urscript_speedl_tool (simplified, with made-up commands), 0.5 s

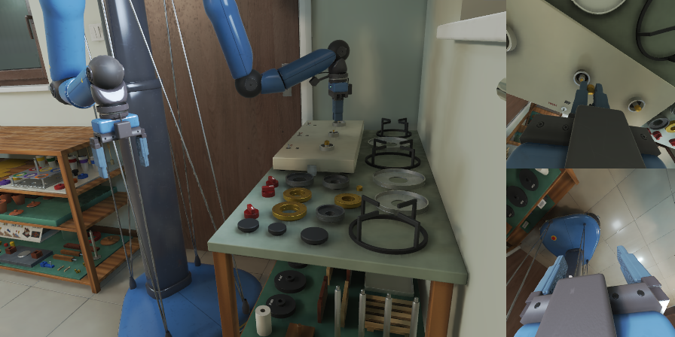R -333 255 825, 0 100 0, -73 0 -69, 94. L 285 259 1269, 0 100 0, 0 0 -100, 15. Base. Camera 384, -2 32 95, 100 7 0

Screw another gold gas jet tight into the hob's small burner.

right: speedl(in_tool([0.000, 0.000, 0.000, 0.00, 0.00, 0.00]), a=5)
right: rq_move(0)
left: speedl(in_tool([0.003, -0.039, 0.022, 0.00, 0.00, -0.09]), a=5)
left: rq_move(255)
set_base([0.000, 0.000, 0.000])
